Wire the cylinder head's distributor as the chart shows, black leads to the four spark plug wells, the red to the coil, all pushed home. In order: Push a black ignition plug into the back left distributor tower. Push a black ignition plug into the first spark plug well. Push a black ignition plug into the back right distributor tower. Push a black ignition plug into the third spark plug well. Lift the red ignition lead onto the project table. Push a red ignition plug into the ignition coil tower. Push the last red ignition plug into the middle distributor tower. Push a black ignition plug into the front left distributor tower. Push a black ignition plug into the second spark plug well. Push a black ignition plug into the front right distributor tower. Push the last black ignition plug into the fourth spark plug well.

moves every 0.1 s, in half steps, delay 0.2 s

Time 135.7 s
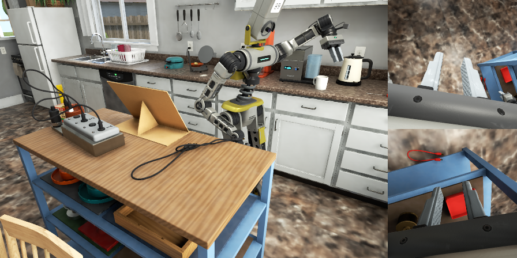C524 R559709554507597479581482444031e510624613 L683558577524583449409500458029e698521670

R411542534511528509500
R414540532509528509500e493494507
R424536529509524509500
R438528522507518507500
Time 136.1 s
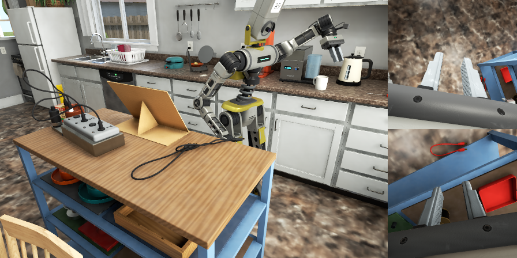C524 R540718561496599486568492428031e509622617 L683558577524583449409500458029e698522670

R457520516505514506500
R473512510502508504500
hold
hold
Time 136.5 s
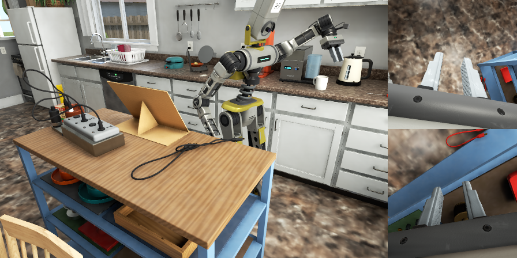C524 R526724566489599492557499418031e508621618 L683558577524583449409500458029e698522670

R500500500500500500500
hold
R500502500 L500502500
R500508500e500508498 L500508500e500508500
R502518500e500520498 L500518500e500518500
R500528500e500530500 L500530500e500530500
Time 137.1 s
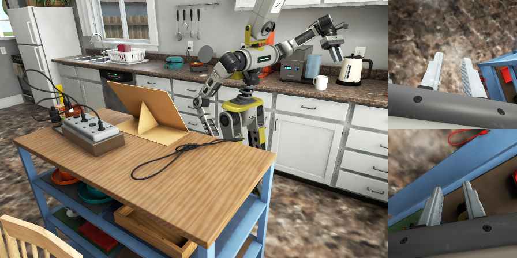C524 R525725566489599492556500417031e508621618 L683558577524583449409500458029e698522670

R500538500e502538498 L500538500e500538500
R500548500e504544496 L500548500e502544500
R500550498e506546495 L500550500e502544500
R500544500e502544498 L500546500e500542500
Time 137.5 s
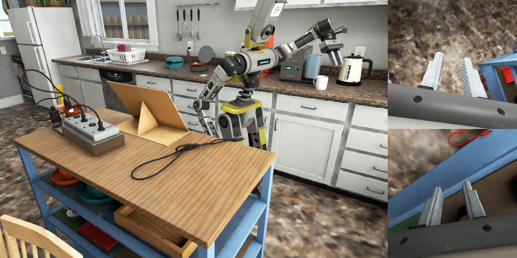C524 R525731567489599492556500417031e508627618 L683564577524583449409500458029e698527670

R502544500e502542500 L500544500e500542500
R500540500e500542500 L500540500e500542500
R500540498e500542500 L500540500e500542500
R500542500e500542500 L500542500e500542500
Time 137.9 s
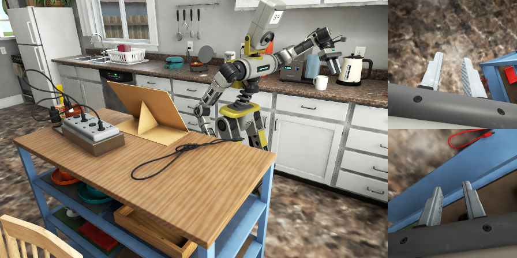C524 R525741566489599492556500417031e509636617 L683574577524583449409500458029e698537670

R500540500e500542500 L500540500e500540500
R500540500e500540500 L500542500e500540500
R500540500e500540500 L500540500e500540500
R502542500e500542498 L500542500e500542500
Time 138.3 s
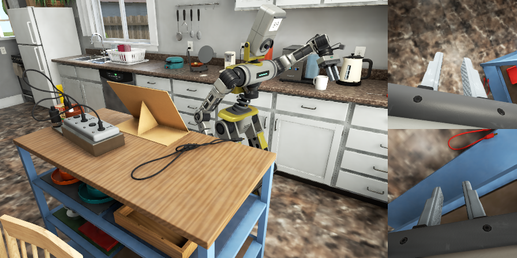C524 R525750566489599492556500417031e509645617 L683583577524583449409500458029e698546670

R500542500e500542500 L500542500e500542500
R500538500e498540500 L500538500e500540500
R500538500e498540500 L500536500e500540500
R500540500e500542500 L500540500e500540500
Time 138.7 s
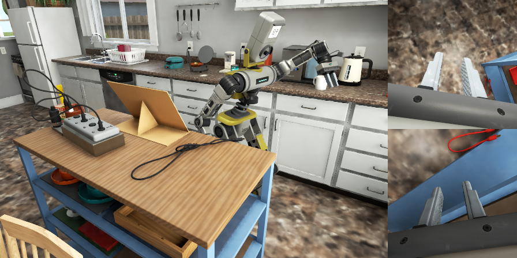C524 R525759566489599492556500417031e509654617 L683592577524583449409500458029e698554670

R500542500e500542500 L500542500e500542500
R500542500e500542500 L500542500e500542500
R500542500e500542500 L500542500e500542500
R500538500e498540502 L500540500e500540500
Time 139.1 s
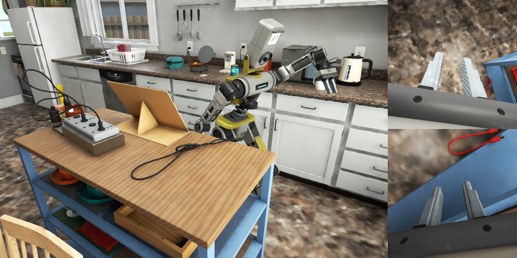C524 R525768566489599492556500417031e509663617 L683601577524583449409500458029e698563670

R500530500e494538505 L500532500e498538500
R500520500e494528505 L498520500e498528500
hold
L500500500
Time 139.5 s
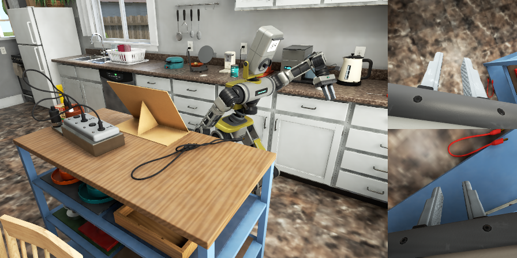C524 R525776566489599492556500417031e508671617 L683609577524583449409500458029e698572670

R498502500
hold
hold
R500510500502492498500
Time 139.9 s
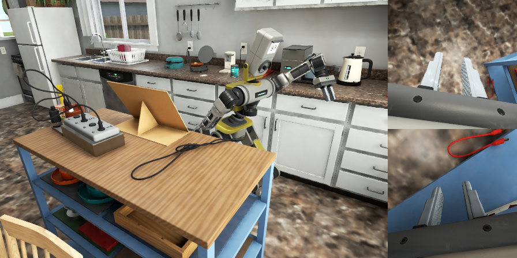C524 R525777566489599492556500417031e508673618 L683610577524583449409500458029e698573670

R498520500506482495500
R498534498509470491500
R498542496511458489500
R496540496511448489500
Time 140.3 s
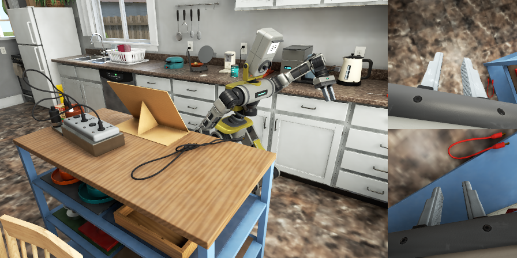C524 R525779566491599494561501421031e507673615 L683610577524583449409500458029e698573670

R496532496509444491500
R496522498506440495500
R498512500502438498500
R500506500502438500500
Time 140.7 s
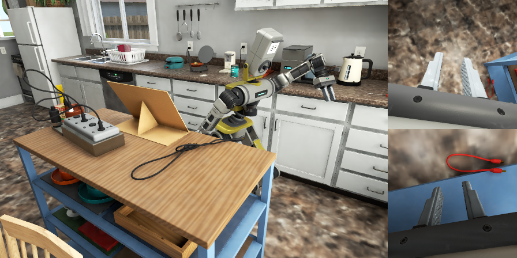C524 R524787566499600499585500448031e505673603 L683610577524583449409500458029e698574670

R500504498500436500500
R500504500500436500500
R500504500500436500500
R500504500500438500500
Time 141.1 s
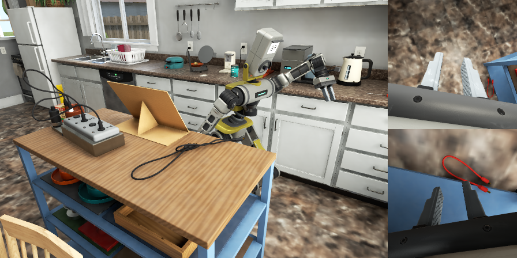C524 R524789566500600500600500492031e504672596 L683610577524583449409500458029e698574670

R500506500502438500500
R500506500502436500500
R498504500500436500500
R500504500500440500500
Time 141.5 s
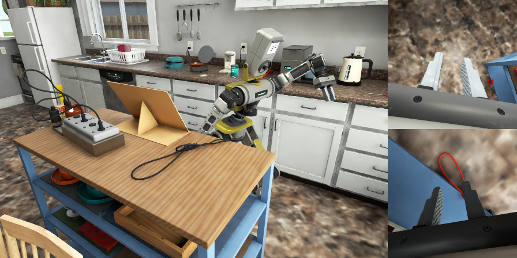C524 R524790566500600500593500538031e503671590 L683610577524583449409500458029e698574670

R500504498500446500500
R502504500500458500500
R500502500500472500500
R500500500500486500500
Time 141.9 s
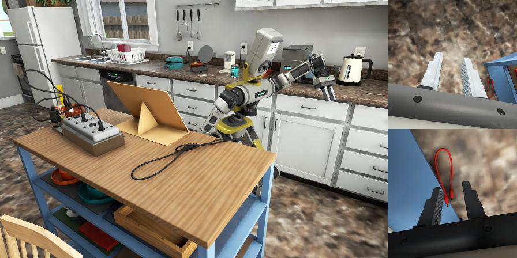C524 R524791566500600500567500574031e503670585 L683610577524583449409500458029e698574670

hold
hold
hold
R500504500 L500502500
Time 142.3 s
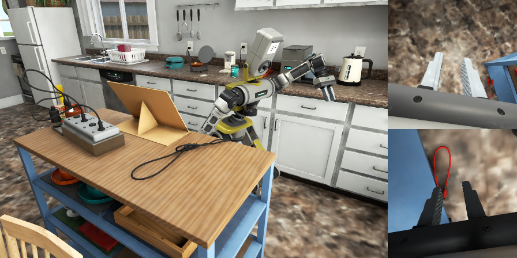C524 R524791566500600500556501583031e504670584 L683610577524583449409500458029e698574670

R500510500e501508492 L500510500e500508500
R502518500e499518492 L500520500e500520500
R502528500e498528496 L500528500e500530500
R500536500e498536500 L500536500e500538500
R500544498e502544500 L500544500e500542500
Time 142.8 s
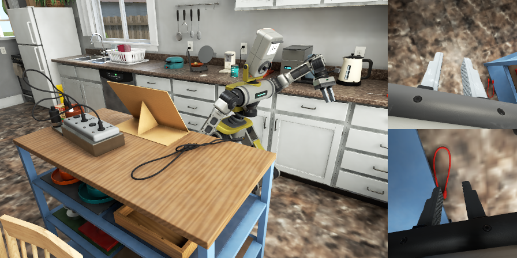C524 R524794566500600500556501583031e504671583 L683612577524583449409500458029e698575670

R500552500e510550501 L500552500e502546500
R500552500e510548501 L500550500e502544500
R500544500e504544500 L500546500e500542500
R500540500e500540500 L500542500e500542500
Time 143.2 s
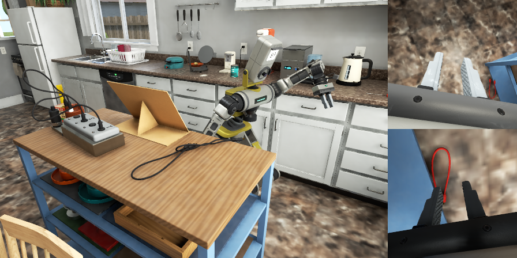C524 R524803566500600500556501583031e505681583 L683622577524583449409500458029e698584670

R498538500e498538500 L500538500e500540500
R498540500e500540500 L500540500e500540500
R500540500e500540500 L500540500e500540500
R502538500e498540500 L500540500e500540500
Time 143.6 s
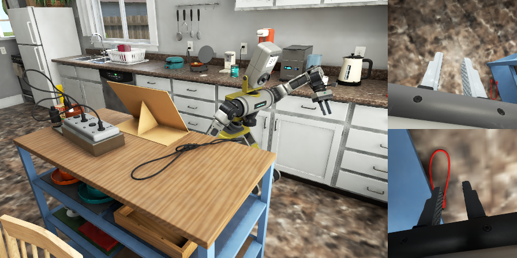C524 R524812566500600500556501583031e505690583 L683631577524583449409500458029e698593670

R500540500e500540500 L500540500e500540500
R498540500e500540500 L500540500e500540500
R500540500e500540500 L500540500e500540500
R500542500e500542500 L500540500e500540500
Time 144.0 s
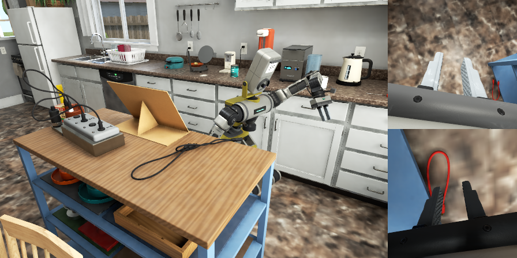C524 R524821566499600500556501583031e505698583 L683640577524583449409500458029e698602670

R500540500e498540500 L500540500e500540500
R502540500e500540500 L500540500e500540500
R500538498e498538500 L500538500e500540500
R500540500e498540500 L500538500e500540500
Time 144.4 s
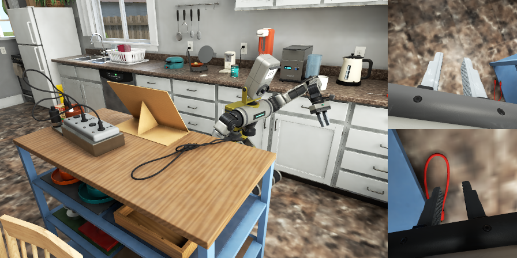C524 R524830566500600500556500583031e505707583 L683648577524583449409500458029e698611670

R498542500e500542500 L500542500e500542500
R500542500e502542500 L500544500e500542500
R502542500e500542500 L500542500e500540500
R500540500e498542500 L500540500e500542500
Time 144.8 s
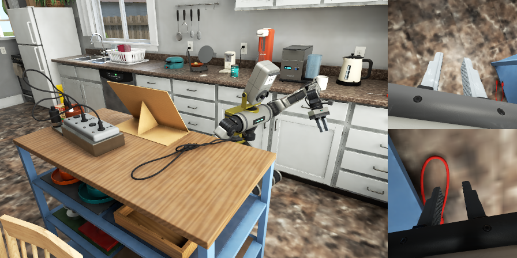C524 R524839566499600500556501583031e505716583 L683657577524583449409500458029e698619670

R500542500e498542500 L500542500e500542500
R498538500e496540500 L500540500e500542500
R500532500e490534499 L500532500e498538500
R500522500e490524499 L500520500e498528500
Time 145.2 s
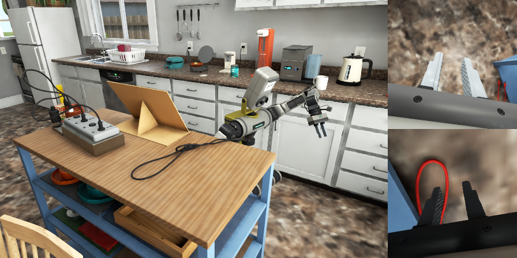C524 R524847566499600500556501583031e505725583 L683666577524583449409500458029e698628670

R500512500e494514501 L500510500e498514500
Re500504500
L500502500
hold
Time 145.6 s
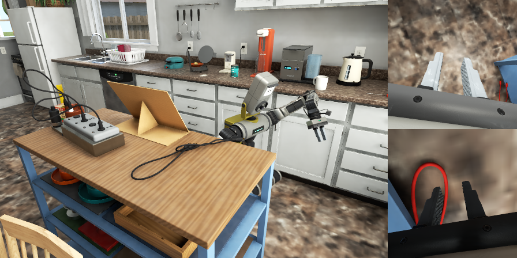C524 R524852566500600500556501583031e503730583 L683671577524583449409500458029e698634670

hold
hold
R500506498500502500496
R498512496498504500493
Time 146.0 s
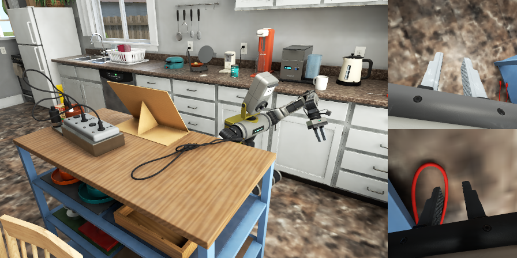C524 R524852566500600500556501583031e504730583 L683671577524583449409500458029e698634670

R495520494496506502500
R493528493494506505500
R495530490494506503500
R497528492496506502500
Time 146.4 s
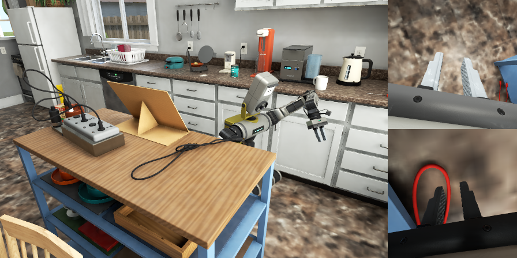C524 R523856565498600498559503581024e506732583 L683671577524583449409500458029e698634670

R497524494498504502500
R498520498
R498516500
R500516500
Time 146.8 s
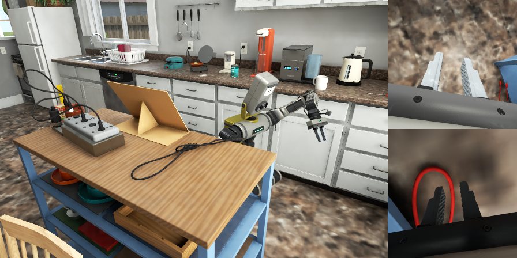C524 R522861563497600496562506579024e513737584 L683671577524583449409500458029e698634670

R500516500
R502514498
R500512500
R500508498
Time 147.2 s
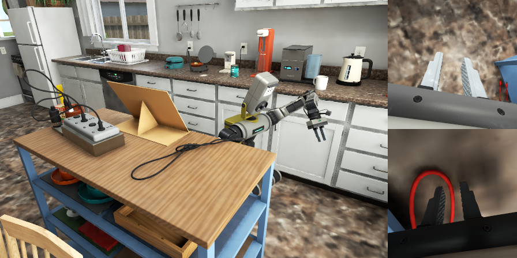C524 R522865563497600496562505579024e519740583 L683671577524583449409500458029e698634670

hold
hold
hold
R500500502498500500476
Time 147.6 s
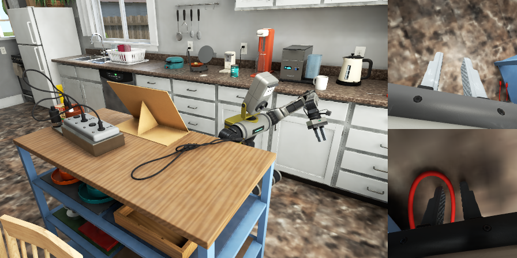C524 R522866563497600495562506579024e523741583 L683671577524583449409500458029e698634670

hold
R500500500
hold
R500498500502500500500
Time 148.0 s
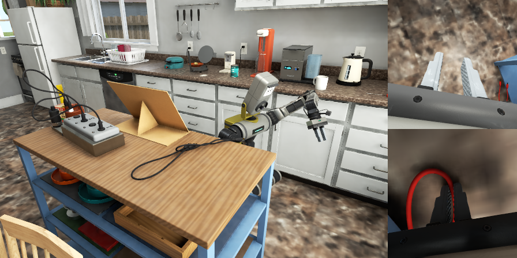C524 R522866563497600495562506578006e523741583 L683671577524583449409500458029e698634670

R500492502
R501480506502498498500
R503468508504496498500
R503460510504496498500
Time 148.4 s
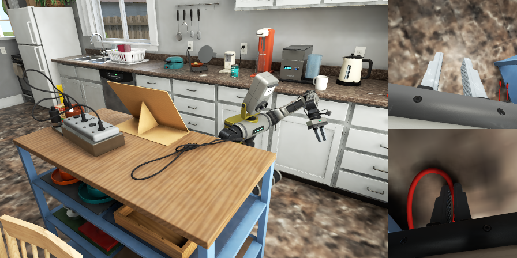C524 R523865563497600496562505579006e521740583 L683671577524583449409500458029e698634670

R505456510504496498500
R503456510504494498500
R505458510504494498500
R503466510504496498500
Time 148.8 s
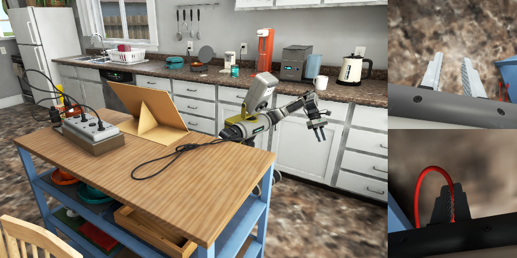C524 R523856565498600498559502581006e508734583 L683671577524583449409500458029e698634670

R503476506502498498500
R500486504
hold
hold
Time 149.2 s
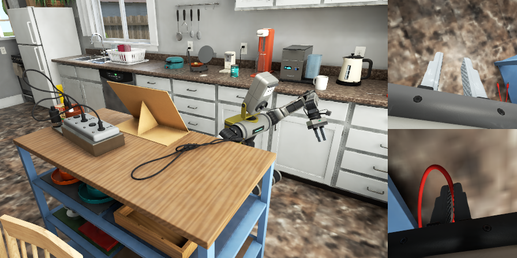C524 R524849567500600500557500582006e501728583 L683671577524583449409500458029e698634670

hold
hold
hold
R500496500 L500494500
R500486500e501486494 L500486500e500488500
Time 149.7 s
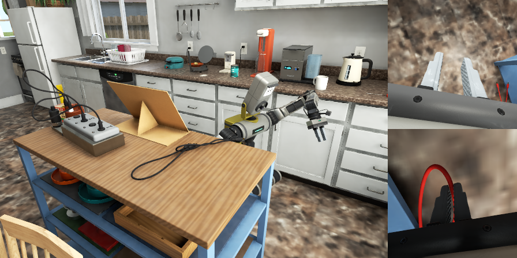C524 R524849567500600500557500582006e500728583 L683671577524583449409500458029e698634670

R500476500e503474494 L500476500e500474500
R502468500e504466498 L500468500e502464500
R500460502e500460500 L500460500e500460500
R500450500e494452501 L500450500e500456500
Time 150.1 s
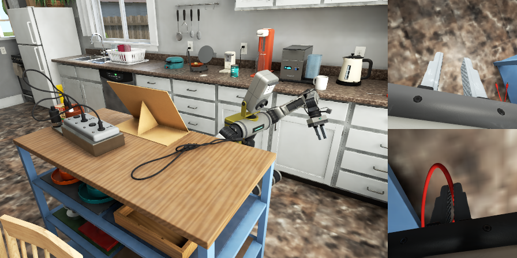C524 R524845567500600500557500582006e500725582 L683667577524583449409500458029e698632670

R500446500e490448499 L500446500e498454500
R500452500e494454499 L500452500e498456500
R500458500e498458500 L500458500e500460500
R500458500e500460500 L500460500e500460500
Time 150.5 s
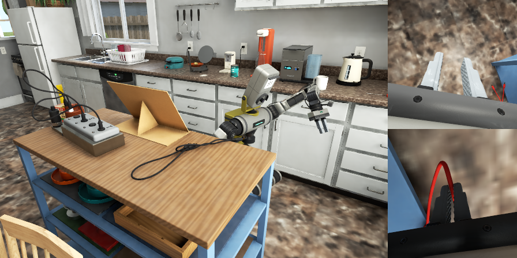C524 R524835567500600500557500582006e499715582 L683656577524583449409500458029e697622670

R500460500e502460500 L500462500e500460500
R500460500e502460500 L500460500e500460500
R502462500e502460500 L500462500e500460500
R500458500e500458500 L500458500e500460500
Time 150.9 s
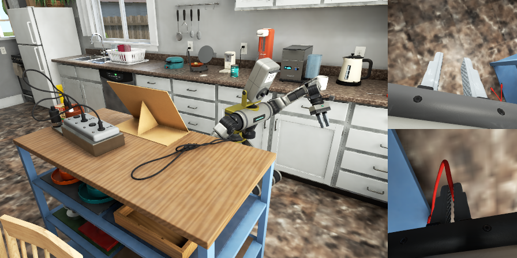C524 R524826567500600500557500582006e499706582 L683648577524583449409500458029e697614670

R500458500e500458500 L500460500e500458500
R500458500e500458500 L500458500e500458500
R502460500e502460500 L500460500e500458500
R500458500e500458500 L500458500e500458500
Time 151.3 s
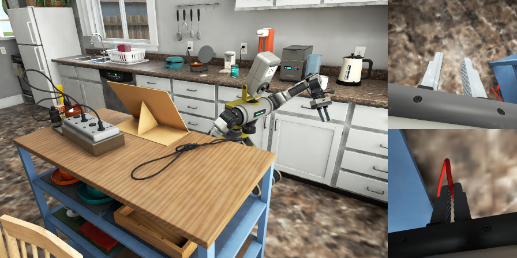C524 R524817567500600500557500582006e499697582 L683639577524583449409500458029e697605670

R500458500e500458500 L500458500e500458500
R500458500e500458500 L500456500e500458500
R500458500e500458500 L500458500e500458500
R500458500e500458500 L500458500e500458500
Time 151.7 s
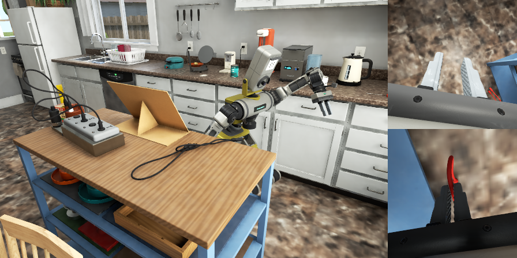C524 R524808567500600500557500582006e499688582 L683630577524583449409500458029e697596670

R500458500e500458500 L500458500e500458500
R500460500e500460502 L500460500e500458500
R500460500e502460502 L500462500e500460500
R500460500e502460500 L500462500e500460500
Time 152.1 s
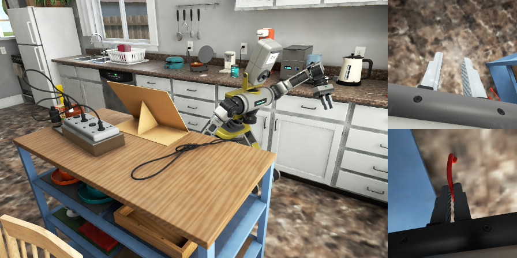C524 R524799567500600500557500582006e499679582 L683621577524583449409500458029e697587670

R500464500e504462500 L500464500e502460500
R500472500e510468501 L500470500e502462500
R500480500e506478501 L500480500e502474500
R500490500e502490500
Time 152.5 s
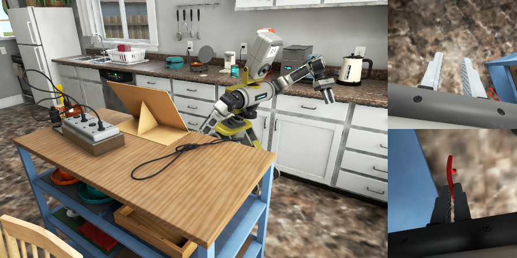C524 R524791567500600500557500582006e500670582 L683613577524583449409500458029e697578670

Re498498500
hold
hold
hold
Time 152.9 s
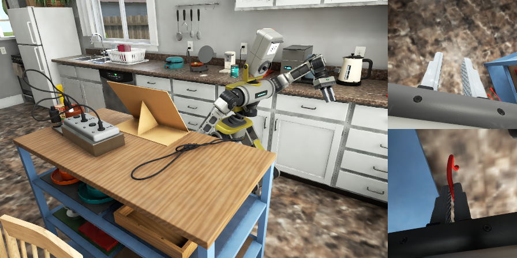C524 R524789567500600500557500582006e501668582 L683611577524583449409500458029e698575670

hold
hold
hold
hold
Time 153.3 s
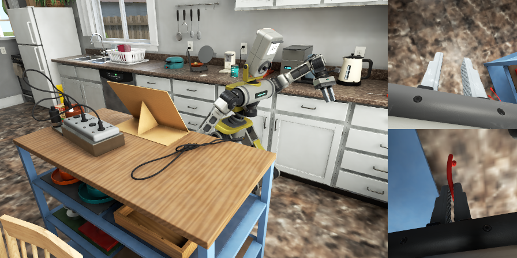C524 R524789567500600500557500582006e501668582 L683611577524583449409500458029e698575670

hold
hold
hold
hold
